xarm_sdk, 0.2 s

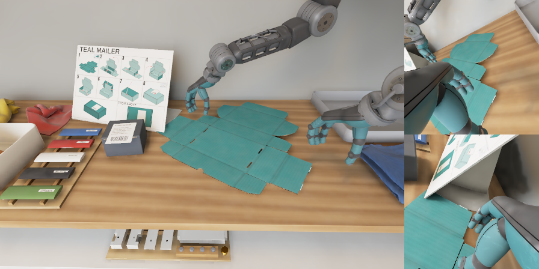R 483 -210 56, -4 17 -98, 82 -56 -13, 54, tips 15 13 124, 21 82 125, 4 82 125, -12 81 122. L 142 135 135, 0 1 -100, -39 92 1, 70, tips 15 -4 125, 21 -89 125, 4 -90 125, -12 -90 122. Base. Camera 442 579 471, 3 -83 -55, -100 -3 -1
right.set_servo_cartesian([483.2, -210.1, 56.4, -172.3, -6.6, 54.5])
right.set_gripper_position(481)
right.move_thumb(15.0, 12.8, 123.8)
right.move_index(21.4, 82.3, 125.2)
right.move_middle(4.2, 81.9, 125.2)
right.move_ring(-12.2, 81.2, 121.6)
left.set_servo_cartesian([141.7, 134.5, 135.3, 179.7, 0.0, -157.3])
left.set_gripper_position(620)
left.move_thumb(14.9, -4.3, 124.7)
left.move_index(21.5, -89.0, 125.5)
left.move_middle(4.1, -89.6, 125.1)
left.move_ring(-12.3, -90.1, 121.5)
base.move(0.0, 0.0, 0.0)

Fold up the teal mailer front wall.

right.set_servo_cartesian([492.4, -207.4, 57.8, -172.3, -11.4, 46.5])
right.set_gripper_position(428)
right.move_thumb(15.0, 17.6, 123.8)
right.move_index(21.4, 78.7, 125.2)
right.move_middle(3.9, 80.0, 125.2)
right.move_ring(-12.2, 80.4, 121.6)
left.set_servo_cartesian([192.8, 112.3, 122.3, 179.6, 0.0, -155.5])
left.set_gripper_position(623)
left.move_thumb(15.0, -4.0, 124.7)
left.move_index(21.1, -88.9, 125.5)
left.move_middle(4.1, -89.5, 125.1)
left.move_ring(-12.4, -89.9, 121.5)
base.move(-0.2, 0.0, 0.0)
